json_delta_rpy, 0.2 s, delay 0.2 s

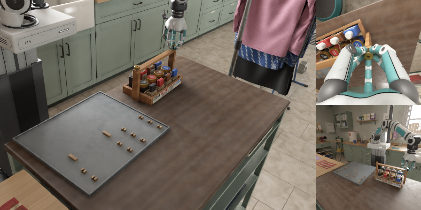R 506 527 1060, 0 -1 -100, 96 28 0, 20, tips 0 -17 146, 16 -5 146, 11 15 146, -11 15 146, -16 -6 146. Base. Camera 1215 -725 1683, -43 70 -57, 82 57 9

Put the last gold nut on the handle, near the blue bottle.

{"arm": {"position": {"x": 0.0, "y": -0.4, "z": -0.2}, "rotation": {"roll": 0.1, "pitch": -0.3, "yaw": -22.7}, "grip": 0.04}}
